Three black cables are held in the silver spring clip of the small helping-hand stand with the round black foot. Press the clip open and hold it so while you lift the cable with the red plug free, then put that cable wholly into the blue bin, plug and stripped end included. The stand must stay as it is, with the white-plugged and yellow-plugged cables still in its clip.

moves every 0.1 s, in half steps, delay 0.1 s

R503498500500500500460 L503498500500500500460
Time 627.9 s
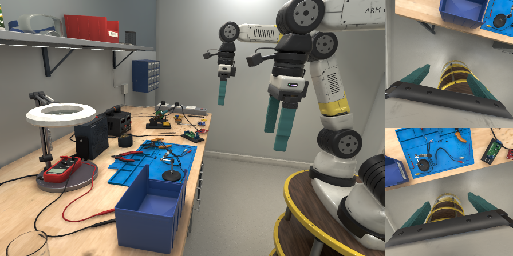C519 R535549478500600500514500599110e622487475 L553549373500600500514500599110e642481367

R499504501497498503460 L497500506500500500460
R490512502492496506460 L490504516501500501460
R480524503483492512500 L477512533502500504460
R469538506474488519500 L460518550503500506460
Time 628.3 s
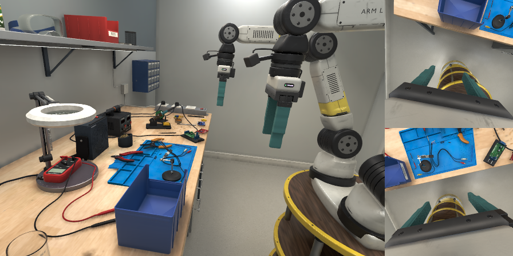C519 R533551478497600496512505599103e623488476 L551549375499600501514500599071e640481367

R462548508467484523460 L446524565504500507460
R458552507462484525465 L435530579504500510460
R456550508461484526500 L430532585504498510471
R456548508462482528500 L430530585504498510500
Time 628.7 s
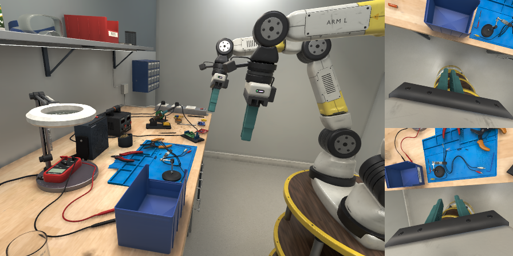C519 R524562480483594470498530595036e622489482 L538555391494600503514498599000e631482370

R458548507462482528500 L430530585506500511500
R459548508462484528500 L428530586506500511500
R459546511464484526500 L428530586506500511500
R461546509464484526500 L428532586506500511500
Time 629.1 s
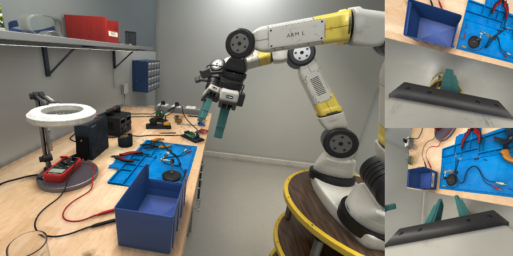C519 R513574482471575440475555580036e614499497 L521563412487599507513495599000e612486377

R461544506461484526500 L430532585506500511500
R463542504461482526500 L430530585506500511500
R468540502464484526500 L428530584506500511500
R472536498467486523500 L428530584506498511500
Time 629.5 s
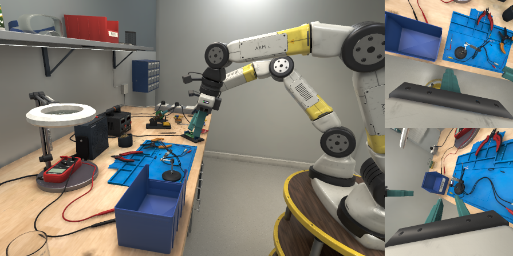C519 R505582483469552420456566561036e606511509 L507570429481598510514492599000e602491384

R476536493476490516500 L432530579506498511500
R477540489490496507500 L438532571506500511500
R480540483 L446532556506500508500
R480540478 L460532539503500506500
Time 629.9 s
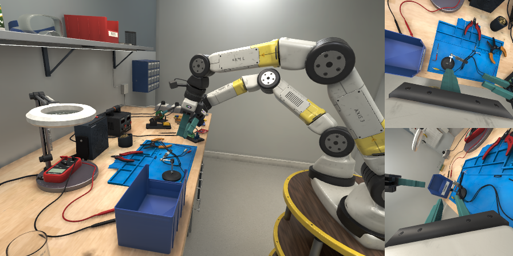C519 R499592482469537412446569548036e596529518 L491578447474596514514489598000e586502396

R481540476 L472536526502500504500
R483538475 L479542516
R485532478 L485540507
R490524482 L492532503
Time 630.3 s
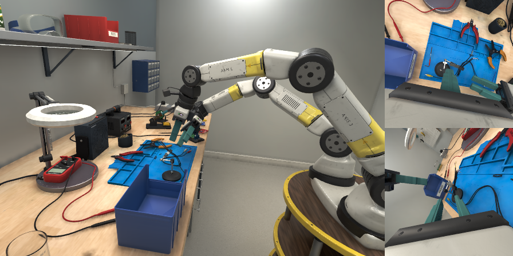C519 R495600477469537412446569548036e593533517 L486586452473595514514489598000e582507400

R497514489 L497518500
L500506500
hold
R501498499
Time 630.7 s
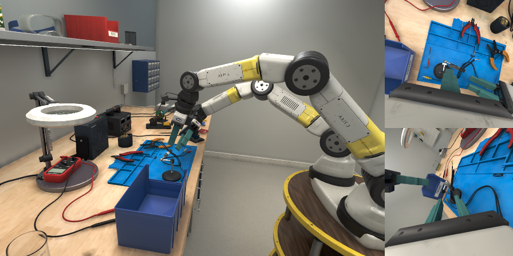C519 R494603476469537412446569548036e591535517 L485590453473595515514489598000e580509401

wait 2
R503498497 L503498497
R504496496 L503496494
hold
L504498496
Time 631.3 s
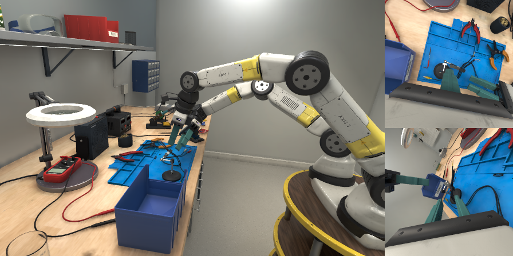C519 R494603476469537413447569548036e591535517 L485589452473595515514489598000e580508401

hold
hold
R498504493500500500478 L500506500
R494512486 L496516504
R487520479 L490528507
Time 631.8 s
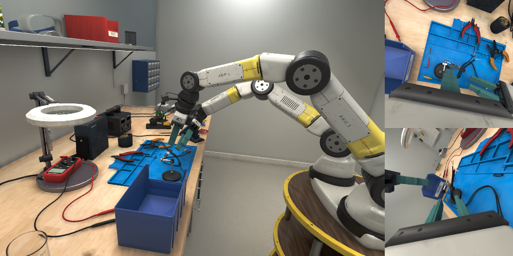C519 R493604475469537413447569548036e590536516 L485591453473595515514489598000e580509401

R485522475 L486536509
R490518476501500501500 L486536509
R492512479 L490530507
R495508482 L494522503501500501500
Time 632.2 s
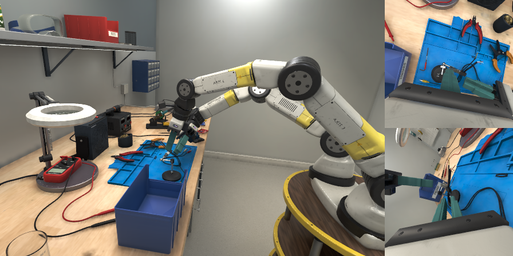C519 R490608470469538413446569549014e587539515 L482598455473595515514489598000e576514404

R497504483 L496516502
hold
R501500496
hold
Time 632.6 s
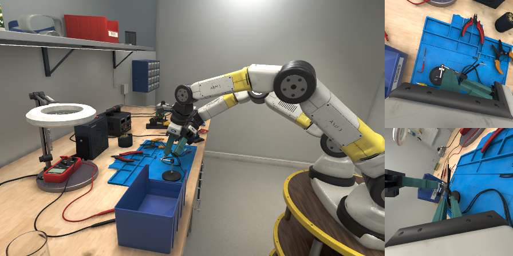C519 R489609468469538413446569549014e586540514 L480601456473595515514488598000e575515404

L503498497
hold
hold
R501498499500500500486
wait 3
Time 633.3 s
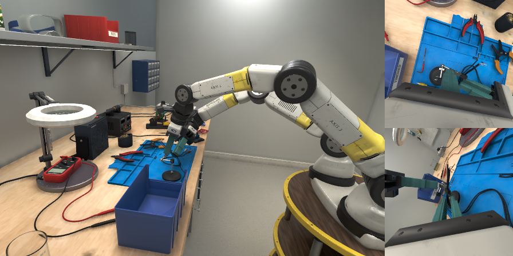C519 R489609468469538413446569549014e586540514 L481601456472595515514488598000e575515404

hold
hold
hold
L503504497
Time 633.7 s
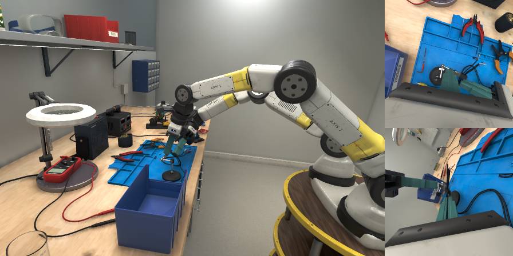C519 R489610468469538413446569549002e586540514 L481601456472595515514488598000e575515404

L503510497
L501514499
L500514497
L500516497
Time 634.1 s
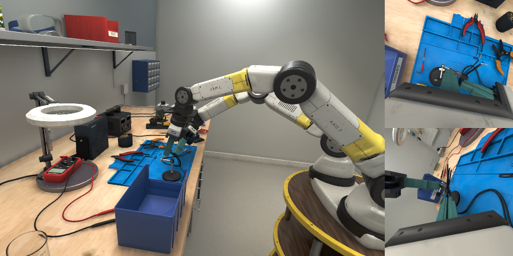C519 R489609468469538413446569549002e586540514 L480603456472595515514488598000e575515404

L498520496
L500520497
L501520496
hold
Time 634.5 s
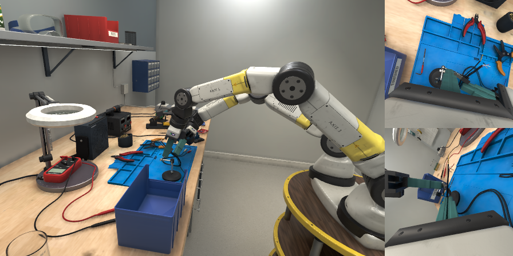C519 R489609468469538413446569549002e586540514 L479605455471595515514488598000e574516404

hold
hold
hold
R506496503
R510494513
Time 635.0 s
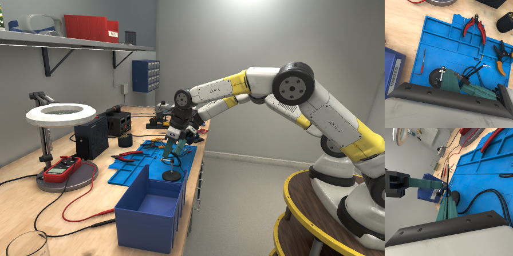C519 R489609468469538413446569549002e586540514 L479605455471594516514488598000e574516404

R513492521
R515494528
R513496527
R510496521
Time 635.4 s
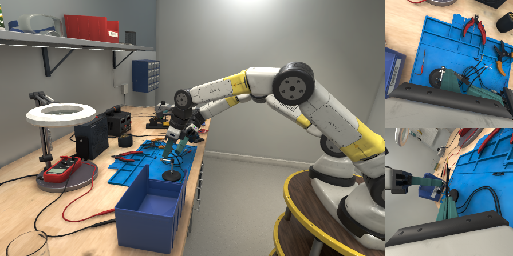C519 R492608474469538413446569549002e588539517 L479605455471594516514488598000e574516404

R507496510
hold
hold
hold
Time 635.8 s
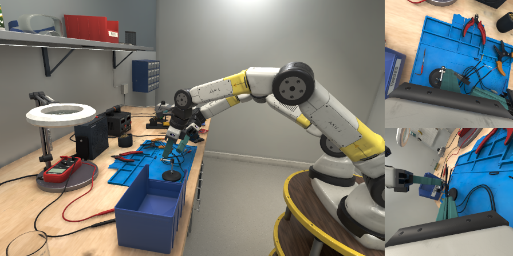C519 R493608476469538413446569549002e589539517 L479605455471594516514488598000e574516404

hold
hold
hold
L507506498
L510500498
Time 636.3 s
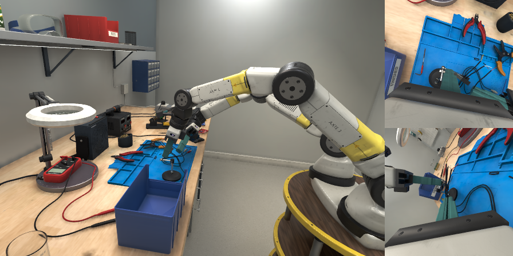C519 R493608476469538413446569549002e589539517 L479605455471594516514488598000e574516404

L510492498
R503498500 L508486500
R504488501501502501500 L507476498
R507476507504506504500 L507460496
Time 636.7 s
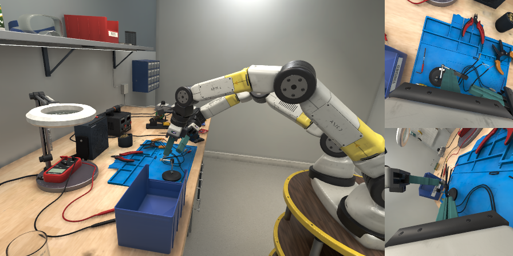C519 R493608476469538413446569549002e590538517 L480602456472595515514488598000e575515404

R513454515507512507500 L513434493
R516432524511516508500 L515418490
R520414531516520510500 L519408480
R522402532519522512500 L525410466500500500540
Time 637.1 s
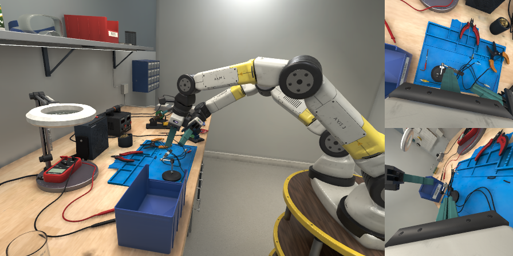C519 R495597481458541419448562559002e601522517 L483588454472595515514488598000e580509401

R520394531517524514500e573404465 L530426440499498499540
R519390526517524514500 L532452417497494497540
R513388518519524512500 L533474402497492497540
R509384511519524512500 L533484399497494500540
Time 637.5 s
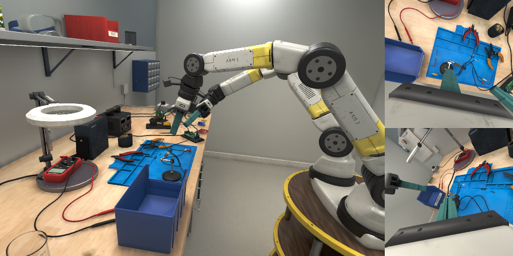C519 R499577487442546432454550573002e614506510 L488574443472595514512489599008e586502395

R506380506517524514500 L533490396497494500540
R503380503517524514500 L533490396496494499540
R503380503517524514500 L533490396496494499540
R504380501517524514500 L533490399497494497522
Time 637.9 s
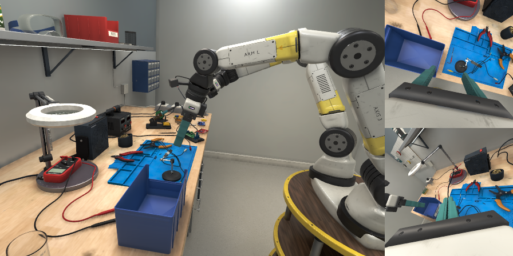C519 R500551489427547451465535587002e630491497 L495572420472595510507492599088e596494384

R504380496517524514500 L533488399497494497500
R503382491517526514500 L533488396496494499500
R500392477520528514500 L535490397496494499500
R495406459517524514500 L533490399496494499500
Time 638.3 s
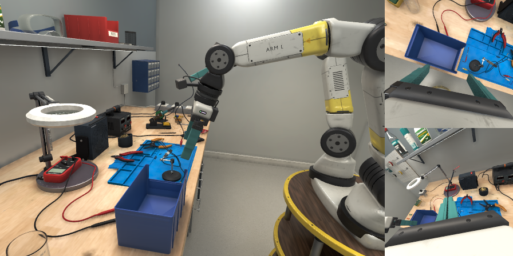C519 R500522488414544475481518596002e645483481 L502569395473596506502494600110e608488374

R490422429507508510500 L533490399497492500500
R487440407499492501500 L533490399499492499500
R485464391496484499500 L533490399497494497500
R482482383493484499500 L533490399496494499500
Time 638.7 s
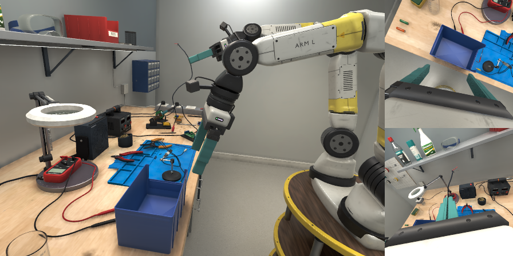C519 R498508474411541481485513598002e646482478 L508568376473596504497495600110e614486369

R481492379493484499500 L535488400496494499500
R482496377496484499500 L533488399496494499500
R482498380496486499500 L533488399496494499500
R482498380493486499500 L533490399496494499500
